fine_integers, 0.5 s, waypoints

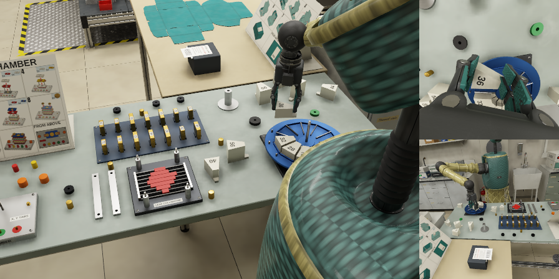R 680 -379 116, 1 -1 -100, -69 -72 0, 52. Base. Camera -159 391 899, 66 -39 -64, -51 -86 -1
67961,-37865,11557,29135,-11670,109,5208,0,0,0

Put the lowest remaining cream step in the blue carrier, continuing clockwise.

61977,-33700,11531,28930,-12192,-166,4221,-9,2,-4
